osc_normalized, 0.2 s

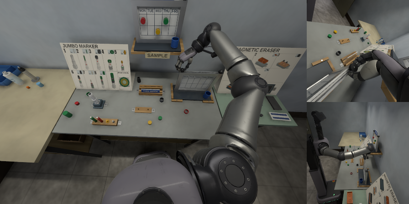R 536 -272 1009, 0 0 -100, -3 100 0, 22, tips 13 21 105, 20 56 106, 5 56 106, -8 34 55. Base. Head -12 59. Camera 118 -16 1412, 50 -10 -86, -20 -98 0

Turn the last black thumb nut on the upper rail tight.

[0.004, -0.001, 0.000, -0.007, 0.006, 0.024, 0.85, 0.000, -0.019, 0.001, -0.005, 0.014, -0.005, -0.001, -0.027, -0.006, 0.000, 0.000, 0.000, 0.000, 0.000, 0.000, 0.000, 0.000]
